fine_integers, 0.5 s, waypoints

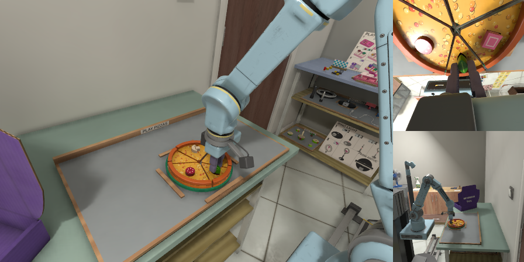R 428 8 854, 0 0 -100, 15 -99 0, 16. Base. Camera 160 342 1240, 60 -58 -55, -65 -75 8
42751,838,85395,31279,2381,-35,1591,0,0,0

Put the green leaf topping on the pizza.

42756,856,84515,31287,2277,-29,1157,9,-16,0
